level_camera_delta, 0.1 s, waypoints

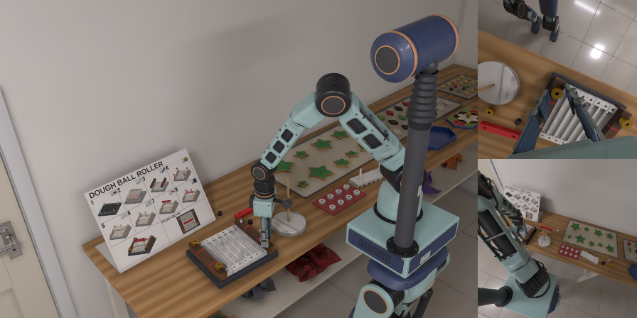R 23 1126 1322, -1 100 0, -23 0 -97, 37. Base. Camera 1210, -3 52 85, 100 6 0

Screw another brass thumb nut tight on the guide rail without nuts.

R500498500501417500500 B500499500
